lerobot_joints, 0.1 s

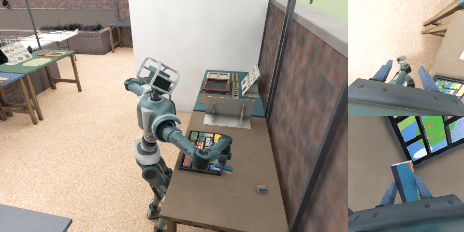R joints 82 73 -95 115 -97 80 83, 385 -337 921, -1 0 -100, 65 76 -1, 49. L joints 87 122 -77 130 98 -97 -110, 200 478 1046, 1 0 -100, 88 -47 0, 70. Torso joints 427. Base. Camera -211 -1389 1983, 22 84 -50, 97 -26 -1
{"right_j1.pos": 82.0, "right_j2.pos": 73.5, "right_j3.pos": -94.8, "right_j4.pos": 115.2, "right_j5.pos": -97.3, "right_j6.pos": 80.2, "right_j7.pos": 82.6, "right_grip.pos": 44, "left_j1.pos": 86.8, "left_j2.pos": 122.3, "left_j3.pos": -76.8, "left_j4.pos": 129.9, "left_j5.pos": 98.0, "left_j6.pos": -96.6, "left_j7.pos": -110.0, "left_grip.pos": 63, "t1.pos": 427.0, "forward.pos": 0.0, "left.pos": 0.0, "turn_left.pos": 0.0}

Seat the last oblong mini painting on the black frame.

{"right_j1.pos": 81.1, "right_j2.pos": 67.0, "right_j3.pos": -94.4, "right_j4.pos": 121.6, "right_j5.pos": -99.1, "right_j6.pos": 81.3, "right_j7.pos": 77.6, "right_grip.pos": 37, "left_j1.pos": 86.8, "left_j2.pos": 122.3, "left_j3.pos": -76.7, "left_j4.pos": 129.9, "left_j5.pos": 98.0, "left_j6.pos": -96.7, "left_j7.pos": -110.0, "left_grip.pos": 63, "t1.pos": 426.8, "forward.pos": 0.0, "left.pos": 0.2, "turn_left.pos": 0.0}
